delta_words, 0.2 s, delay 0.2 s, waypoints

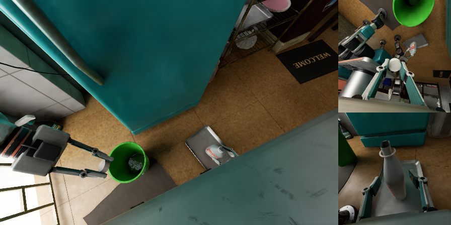R 312 903 79, -64 51 57, 66 0 75, 88. L -194 439 3, 63 74 -23, 27 7 96, 33. Camera 1031, 0 93 36, 100 0 0

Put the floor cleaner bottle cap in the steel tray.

R right 50 up 80 near 30 tipnear 4 ccw 7 tipleft 4 close 9 L right 90 down 60 away 50 tipaway 12 cw 1 tipright 16 close 9
